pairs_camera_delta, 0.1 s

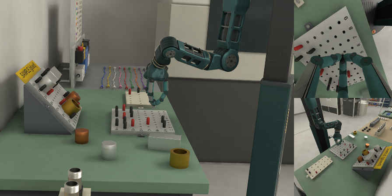R 30 14 1674, -6 97 25, 57 24 -78, 5, tips 0 -12 151, 9 5 152, -9 5 151. Base. Camera 499, 6 -97 -24

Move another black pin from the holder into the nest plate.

position x=+0 y=+22 z=-6 rotation rx=-0.5 ry=+0.0 rz=-0.3 grip=+13 thumb thumb_x=+0 thumb_y=+22 thumb_z=-13 index index_x=-27 index_y=-17 index_z=-22 middle middle_x=+26 middle_y=-16 middle_z=-21 | base forward=+0 left=+0 turn_left=+0.0
